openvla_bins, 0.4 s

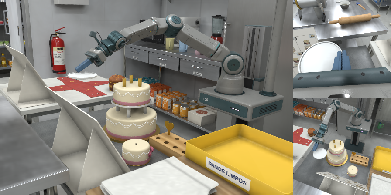R -300 -125 1297, -72 63 -29, -54 -25 80, 1. Base. Camera 557, 2 -96 -29

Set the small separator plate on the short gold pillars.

184 114 139 126 155 136 0 128 128 128
